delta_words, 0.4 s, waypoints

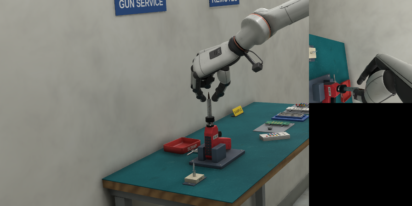R 152 298 1533, -3 82 57, -100 -5 2, 5, tips 22 46 176, 23 84 178, 9 62 105, -14 57 93, -30 55 84. Base. Camera 1305, -1 20 98, 100 7 0

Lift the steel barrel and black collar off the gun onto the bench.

R left 2 down 10 near 4 tipaway 12 cw 13 tipright 1 close 1t499501500i499502500m500501500r499500500l500500500
